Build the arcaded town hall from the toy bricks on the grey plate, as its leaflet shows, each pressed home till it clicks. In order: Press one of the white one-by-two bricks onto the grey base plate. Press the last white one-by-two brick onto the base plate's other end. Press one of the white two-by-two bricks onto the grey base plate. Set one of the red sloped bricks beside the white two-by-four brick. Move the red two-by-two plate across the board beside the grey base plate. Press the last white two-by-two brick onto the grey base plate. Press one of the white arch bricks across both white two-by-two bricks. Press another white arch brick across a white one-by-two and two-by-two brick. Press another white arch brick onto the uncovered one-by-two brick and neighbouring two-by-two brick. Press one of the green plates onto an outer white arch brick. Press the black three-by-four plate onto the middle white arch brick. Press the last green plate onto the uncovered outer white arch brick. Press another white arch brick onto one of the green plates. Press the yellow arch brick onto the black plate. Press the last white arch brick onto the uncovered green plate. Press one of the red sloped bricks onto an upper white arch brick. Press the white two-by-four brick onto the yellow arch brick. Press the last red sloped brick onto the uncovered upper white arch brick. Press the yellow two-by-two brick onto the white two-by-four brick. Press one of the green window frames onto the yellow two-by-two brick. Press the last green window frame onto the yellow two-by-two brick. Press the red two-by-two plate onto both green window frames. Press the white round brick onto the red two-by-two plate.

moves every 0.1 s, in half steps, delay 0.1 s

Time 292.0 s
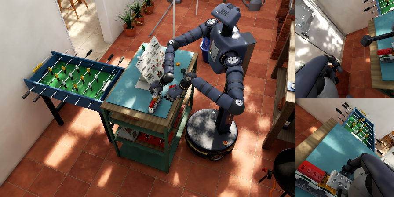C549 R485850569500600501409500541026t515526624i524566626m507567625r490541557l478542551e523789637 L516807518500600500599500513035t515488611i515419612m506457574r490460566l479461559e600772468

R501518503
hold
hold
R497504496497502501500
R494506493496504503500
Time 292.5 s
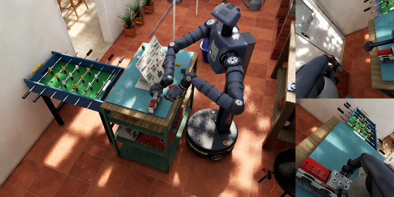C549 R484855569500600500409500540026t515526624i524566626m507567625r490543556l478542551e525794637 L516807518500600500599500513035t515488611i515419612m506457574r490460566l479461559e600772468

R495506496
R499504497
R501506498
R500506500
hold
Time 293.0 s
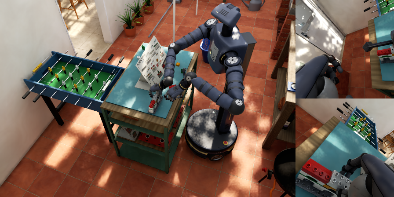C549 R484856567499600499409499542026t515526624i524566626m507567625r490543556l478542551e526795635 L516807518500600500599500513035t515488611i515419612m506457574r490460566l479461559e600772468

R500506500
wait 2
R499504502t502517495i499491497m499492497
R499500502t499500500i500499500m500499500
Rt500499500i500502500m500501500
R502500501t500498500i500503500m500503500
